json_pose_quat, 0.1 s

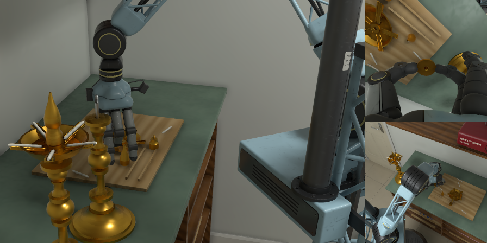R 475 442 131, 1 1 -100, -100 5 -1, 36, tips 0 -31 158, 30 95 176, 0 29 160, -30 98 175. Base. Camera -689 796 756, 81 -39 -43, -42 -91 3
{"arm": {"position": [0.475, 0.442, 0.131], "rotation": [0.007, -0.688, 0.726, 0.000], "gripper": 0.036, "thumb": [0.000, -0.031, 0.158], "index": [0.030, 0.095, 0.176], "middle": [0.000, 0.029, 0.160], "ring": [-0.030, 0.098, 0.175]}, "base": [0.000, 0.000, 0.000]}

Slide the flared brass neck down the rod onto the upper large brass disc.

{"arm": {"position": [0.435, 0.422, 0.165], "rotation": [0.003, -0.695, 0.719, 0.001], "gripper": 0.022, "thumb": [0.000, -0.015, 0.151], "middle": [0.000, 0.007, 0.149], "ring": [-0.030, 0.095, 0.176]}}
